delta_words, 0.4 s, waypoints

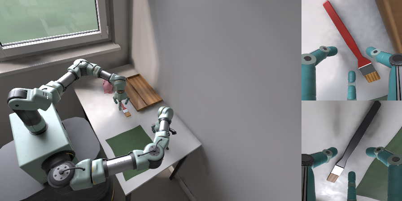R 169 978 584, 0 100 0, -90 0 -43, 65, tips 0 -41 146, 35 20 147, -35 21 147. L -125 979 830, 0 100 0, 86 0 51, 66, tips 0 41 147, 36 -20 147, -36 -20 147. Base. Camera 1788, 8 73 67, 99 -11 0

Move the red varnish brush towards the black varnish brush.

R down 20 near 1 tipaway 0 open 1t500500500i500500500m500500500 L down 20 near 1 tipaway 0t500500500i500499500m500499500 B500500500
